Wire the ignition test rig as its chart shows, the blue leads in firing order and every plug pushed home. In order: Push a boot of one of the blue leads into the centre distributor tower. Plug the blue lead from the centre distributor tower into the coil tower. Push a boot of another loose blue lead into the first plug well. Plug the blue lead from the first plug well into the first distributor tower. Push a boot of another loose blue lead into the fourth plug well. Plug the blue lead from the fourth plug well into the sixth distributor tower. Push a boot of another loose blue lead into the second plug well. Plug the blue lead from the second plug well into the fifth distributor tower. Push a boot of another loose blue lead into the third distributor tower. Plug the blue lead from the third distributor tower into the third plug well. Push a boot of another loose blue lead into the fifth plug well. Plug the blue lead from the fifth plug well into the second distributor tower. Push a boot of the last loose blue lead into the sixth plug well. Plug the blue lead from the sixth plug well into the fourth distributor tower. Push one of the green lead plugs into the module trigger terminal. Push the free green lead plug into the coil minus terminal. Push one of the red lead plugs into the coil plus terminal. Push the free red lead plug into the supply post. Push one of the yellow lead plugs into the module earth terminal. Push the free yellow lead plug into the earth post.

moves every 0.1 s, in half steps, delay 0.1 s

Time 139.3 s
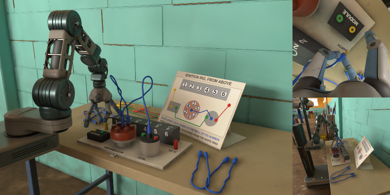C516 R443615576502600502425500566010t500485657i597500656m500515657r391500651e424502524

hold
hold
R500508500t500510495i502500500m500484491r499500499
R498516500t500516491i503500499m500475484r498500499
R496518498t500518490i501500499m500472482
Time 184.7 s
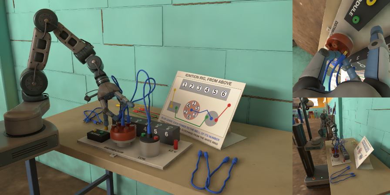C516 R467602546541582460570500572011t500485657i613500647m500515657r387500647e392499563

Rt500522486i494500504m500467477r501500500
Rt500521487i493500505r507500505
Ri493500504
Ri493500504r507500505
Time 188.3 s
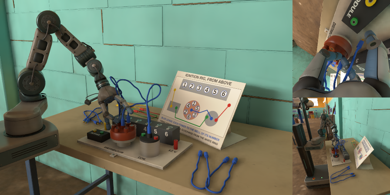C516 R467606546542582460570500572001t500490654i597500656m500510654r402500655e394501565

hold
R500500500t500515491i503500499m500476483r498500499
R500490502t500505497i513500493m500489493r489500494
R497484512500500500500t500494502i516500491m500505501r484500490
R496482524t500488503i520500487m500512503r480500487
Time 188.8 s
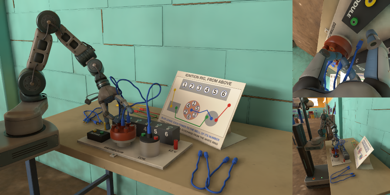C516 R467605547541582460570500571000t500490654i606500651m500508653r394500651e393501565

R495490532t500487504i517500488m500516505r480500485
R497496526t500492502m500511503r483500486
R498498516i507500494
Ri503500497r494500493
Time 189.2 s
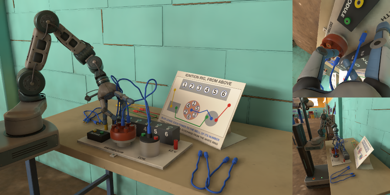C516 R466603552541582460570500572026t500477658i622500640m500522657r374500637e392501566

Rr501500501
Rr504500504
hold
hold
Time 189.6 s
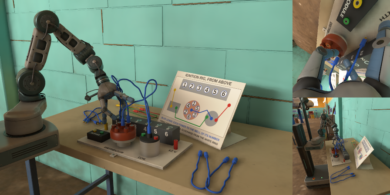C516 R466603552541582460570500572027t500477658i624500638m500523657r374500636e392501566

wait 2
Rt500505500m500496500
hold
Rt500505500m500496500
Rt500505500m500496500
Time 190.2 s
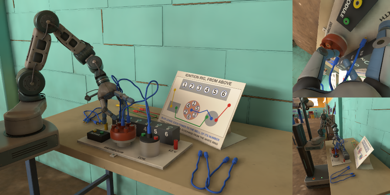C516 R466603552541582460570500572020t500481658i624500638m500520657r375500637e392501566

Rt500505500m500496500
Rt500505500m500496500
Rt500505500m500496500
Rt500505500m500496500
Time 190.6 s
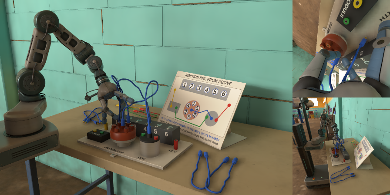C516 R466603552541582460570500572010t500487658i624500638m500516657r375500637e392501566

Rt500505500m500496500
Rt500506500m500495500
Rt500506500m500495500
Rt500506500m500495500
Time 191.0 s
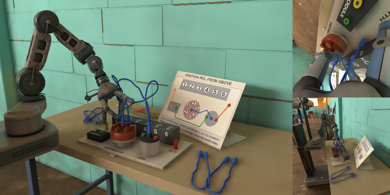C516 R466603552541582460570500572000t500492658i624500638m500512657r375500637e392501566

R496500500m500495500
R486498499500500502500m500493499
R472498499502498504500m500492498
R459500508505494509500t500504498
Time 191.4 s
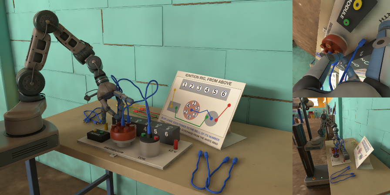C516 R464603552541582460570500572000t500495659i624500638m500510660r375500637e389500565

R450502517509492511500t500507496i498500502m500491495r502500502
R448502521511490513500t500510494i495500505m500486492r506500505
R447504523510488515500t500513492i493500506m500481489r507500506
R449508525510488515500i493500506r507500506
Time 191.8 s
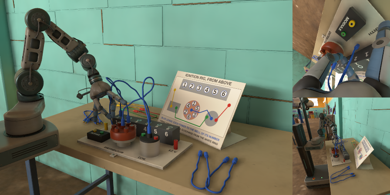C516 R453604556536588468565501576000t500496659i622500640m500509659r378500640e380498561

R451512527510488515500i493500505r507500505e465500490
R451514527510488517500i493500505r507500505e469502491
R453514523510490515500i493500505r507500505e477500490
R466512521511490513500i493500505r507500505e481500490
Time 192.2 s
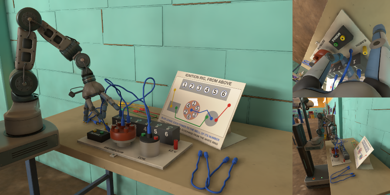C516 R442606562528593478557502582000t500496659i613500647m500509659r387500647e374498559

R474508515507492511500i493500505r507500505
R485502506i493500504r507500504
Ri494500503r506500504
Rr505500503
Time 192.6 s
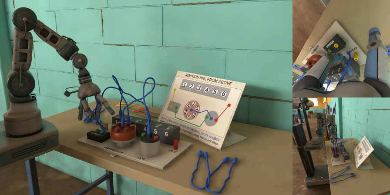C516 R438608565524596483554502584000t500496659i606500652m500509659r394500652e372498558

Ri495500502r504500502
Ri495500502r501500500
Ri495500502r501500500
Rr502500501
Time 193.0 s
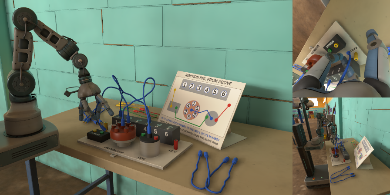C516 R438608565524596483554502584000t500496659i599500655m500509659r399500654e372498558

Rr504500502
hold
hold
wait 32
R494492501502500502500
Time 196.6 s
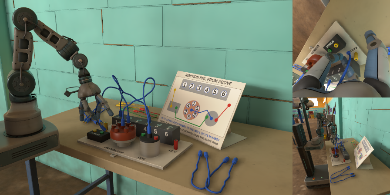C516 R438608564524596483554502584000t500496659i597500655m500509659r402500656e372498558

R486482503504498504500
R477472504504496504500
R473470505503494506500
R469476509503492508500
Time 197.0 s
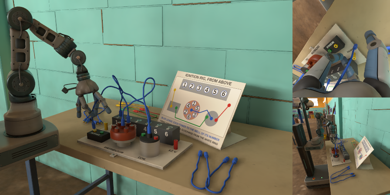C516 R433603565521597486551501586000t500496659i597500655m500509659r402500656e366497555

R467482513503492510500
R464490516503490510500
R466496519505490511500
R470500517505490511500
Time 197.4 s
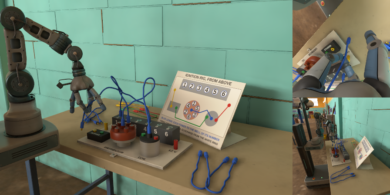C516 R426600569515598490545502589000t500496659i597500656m500509659r402500656e361496553

R474500513503492508500
R485500508
hold
hold
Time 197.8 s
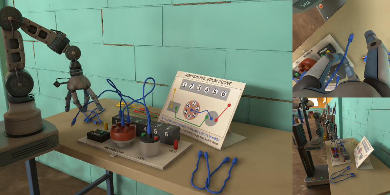C516 R422600571512599491542503591000t500496659i597500655m500509659r402500656e359496552

hold
hold
hold
hold
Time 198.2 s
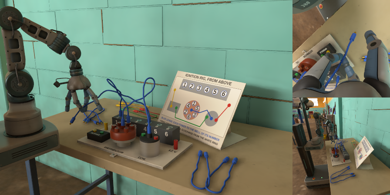C516 R422600571512599492542503591000t500496659i597500656m500509659r402500656e359496552

hold
hold
hold
hold
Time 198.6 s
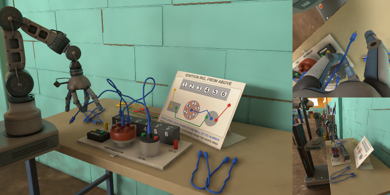C516 R422600571512599492542503591000t500496659i597500655m500509659r402500656e359496552

hold
hold
R510506503502498502500
R519514508504496504500
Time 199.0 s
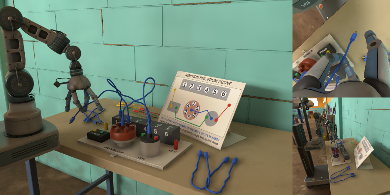C516 R423601571511599492541503591000t500496659i597500655m500509659r402500656e360496553

R529520513503494506500
R531524515503494506500
R527526513505494507500
R523526510505494507500
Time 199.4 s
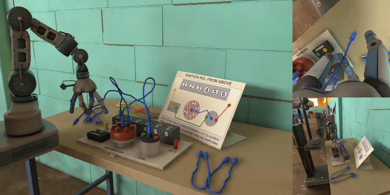C516 R429606574507600495537502593000t500496659i597500655m500509659r402500656e371497557

R517526508505496509500
R513528507505496509500
R512526505505496507500
R508520503505496507500i501500500m500482489
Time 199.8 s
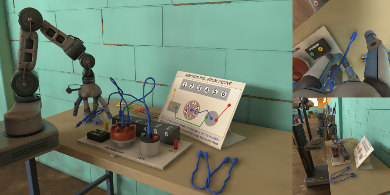C516 R432611575502600498535501594000t500496659i597500655m500509659r402500656e378498559

R504512500t500505496i507500497m500489493r493500496
Rt500492498i517500490m500502496r482500489
R500500500502500500500t500484499i520500488m500512498r481500488
Rt500485500i519500487m500514499r484500489
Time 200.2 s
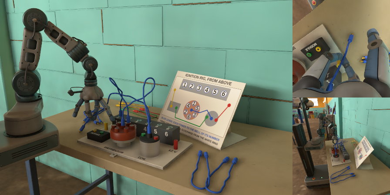C516 R432613576499600500533500594003t500489657i611500649m500511657r389500648e383498560

Rt500489501i514500489m500514501r484500487
Rt500495500m500510500r486500487
Rr488500488
Ri501500499
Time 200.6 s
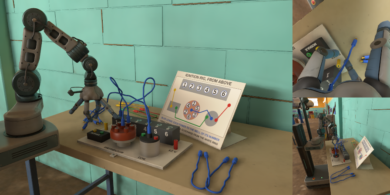C516 R432613576499600501533500594029t500478657i624500638m500526657r372500634e383498560

Rm500501500
Rm500499500r501500501
Rm500498500r502500502
Rm500497500r502500503
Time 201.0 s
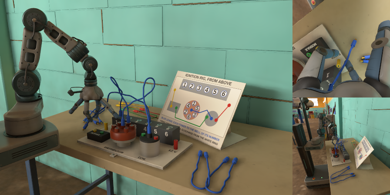C516 R432613576499600501533500594030t500478657i624500638m500526657r373500635e383498560

Rm500497500
Rm500496501r502500502
Rr502500502
Rm500497500
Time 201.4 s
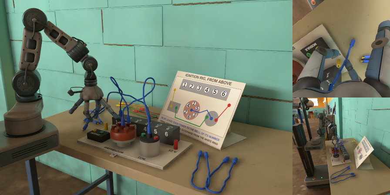C516 R432613576499600501533500594026t500478657i624500638m500523658r376500638e383498560

hold
hold
Rr500500499
R496504502
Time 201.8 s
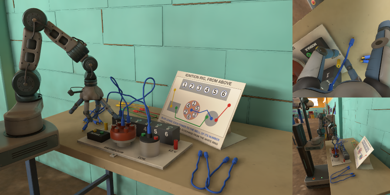C516 R432613576499600501533500594025t500478657i624500638m500522658r377500639e383498560

R487512505r499500499
R479522510
R472528515498500498500m500501500
R470532517
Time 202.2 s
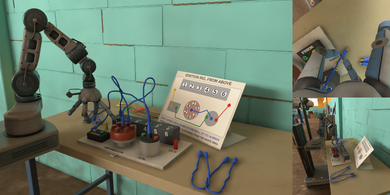C516 R428617578500600500533500594025t500478657i624500638m500521658r375500637e383499561

R470532517
R472530513
R479524510e497510508
R483518506e494510503
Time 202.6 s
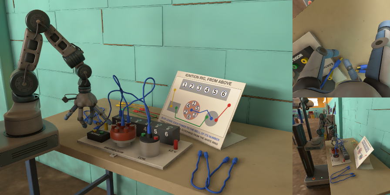C516 R423623580500600500533500594026t500478657i624500638m500522658r375500638e383500563

R483516504
R489514505
hold
hold
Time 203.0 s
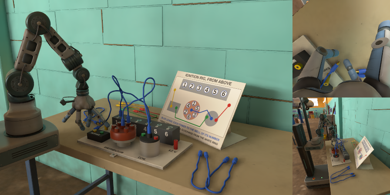C516 R420626582500600500533500594026t500478657i624500638m500522658r375500638e383502564

R500500500
hold
hold
R511502507500514500500
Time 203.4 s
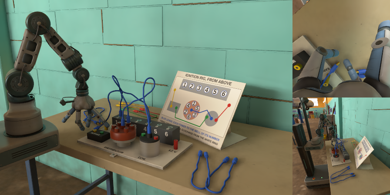C516 R420626582500600500533500594026t500478657i624500638m500522658r375500638e383502564

R523502512500530500500
R531504513500536500500
R531504511500534500500
R530502503500522500500
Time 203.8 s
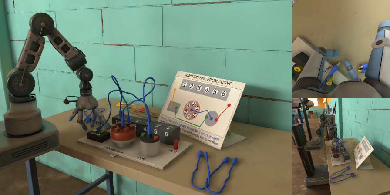C516 R426627584500600500554500584026t500478657i624500638m500522658r376500638e388503566

R527502493
R525502489
R525502489
R523502490
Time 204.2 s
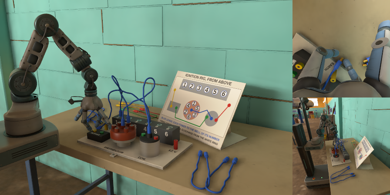C516 R431627582500600500557500582026t500478657i624500638m500522658r376500638e392504566

R521502490
R513502493500502500500
R504500496
hold
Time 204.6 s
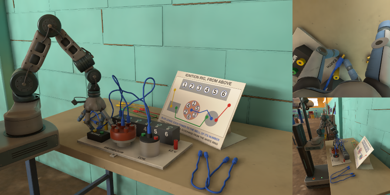C516 R434628581500600500558500581026t500478657i624500638m500522658r376500638e394505566

hold
hold
R506496499
R513492495500498500500
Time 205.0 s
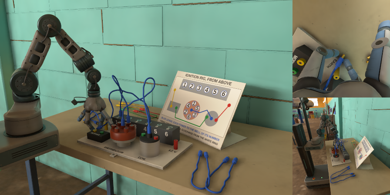C516 R435627581500600500558500581026t500478657i624500638m500522658r376500638e394504566

R517494494
R515498494500496500500
R510500497
hold
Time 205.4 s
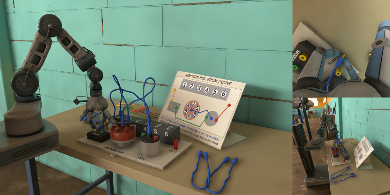C516 R438626580500600500556500583026t500478657i624500638m500522658r376500638e396505565

hold
Rt500505500m500495500
hold
Rt500505500m500495500
